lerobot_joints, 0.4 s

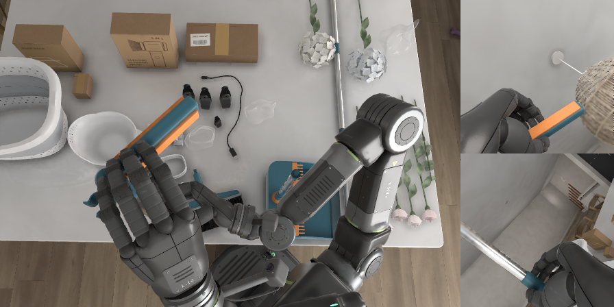R joints -35 144 79 137 -148 62 17, 349 38 1463, 36 93 7, 93 -37 9, 15, tips 15 30 124, 21 60 125, 4 60 125, -13 58 121, -27 58 109. L joints 145 22 -66 89 35 -64 60, 338 2 1786, 97 -25 -2, 1 13 -99, 21, tips 15 -27 124, 21 -64 125, 4 -62 125, -12 -64 121, -27 -61 109. Torso joints 377. Camera 202 10 2171, 19 -20 -96, -70 -72 1
{"right_j1.pos": -35.3, "right_j2.pos": 143.7, "right_j3.pos": 79.3, "right_j4.pos": 137.1, "right_j5.pos": -147.6, "right_j6.pos": 61.7, "right_j7.pos": 17.4, "right_grip.pos": 15, "right_thumb_x.pos": 15.1, "right_thumb_y.pos": 30.4, "right_thumb_z.pos": 124.3, "right_index_x.pos": 21.2, "right_index_y.pos": 60.3, "right_index_z.pos": 124.8, "right_middle_x.pos": 4.0, "right_middle_y.pos": 60.0, "right_middle_z.pos": 124.6, "right_ring_x.pos": -12.8, "right_ring_y.pos": 57.6, "right_ring_z.pos": 121.4, "right_little_x.pos": -27.3, "right_little_y.pos": 58.2, "right_little_z.pos": 109.1, "left_j1.pos": 145.1, "left_j2.pos": 21.7, "left_j3.pos": -66.2, "left_j4.pos": 89.2, "left_j5.pos": 34.6, "left_j6.pos": -63.9, "left_j7.pos": 59.6, "left_grip.pos": 22, "left_thumb_x.pos": 15.4, "left_thumb_y.pos": -27.4, "left_thumb_z.pos": 124.4, "left_index_x.pos": 21.1, "left_index_y.pos": -63.7, "left_index_z.pos": 125.4, "left_middle_x.pos": 4.0, "left_middle_y.pos": -62.4, "left_middle_z.pos": 125.3, "left_ring_x.pos": -12.3, "left_ring_y.pos": -64.0, "left_ring_z.pos": 120.9, "left_little_x.pos": -27.4, "left_little_y.pos": -61.0, "left_little_z.pos": 109.3, "t1.pos": 376.6}

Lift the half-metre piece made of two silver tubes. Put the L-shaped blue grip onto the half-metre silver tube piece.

{"right_j1.pos": -34.7, "right_j2.pos": 143.8, "right_j3.pos": 79.5, "right_j4.pos": 137.7, "right_j5.pos": -146.6, "right_j6.pos": 62.1, "right_j7.pos": 17.5, "right_grip.pos": 1, "right_thumb_x.pos": 16.5, "right_thumb_y.pos": 48.5, "right_thumb_z.pos": 118.4, "right_index_x.pos": 20.7, "right_index_y.pos": 49.6, "right_index_z.pos": 121.0, "right_middle_x.pos": 4.2, "right_middle_y.pos": 57.1, "right_middle_z.pos": 123.5, "right_ring_x.pos": -12.1, "right_ring_y.pos": 55.2, "right_ring_z.pos": 120.4, "right_little_x.pos": -27.3, "right_little_y.pos": 57.9, "right_little_z.pos": 109.1, "left_j1.pos": 138.0, "left_j2.pos": 28.3, "left_j3.pos": -59.1, "left_j4.pos": 91.8, "left_j5.pos": 43.8, "left_j6.pos": -48.0, "left_j7.pos": 58.2, "left_grip.pos": 6, "left_thumb_x.pos": 12.3, "left_thumb_y.pos": -45.3, "left_thumb_z.pos": 118.4, "left_index_x.pos": 20.7, "left_index_y.pos": -51.6, "left_index_z.pos": 121.4, "left_middle_x.pos": 5.0, "left_middle_y.pos": -58.4, "left_middle_z.pos": 123.3, "left_ring_x.pos": -12.2, "left_ring_y.pos": -62.7, "left_ring_z.pos": 120.6, "left_little_x.pos": -26.7, "left_little_y.pos": -59.6, "left_little_z.pos": 109.0, "t1.pos": 377.1}
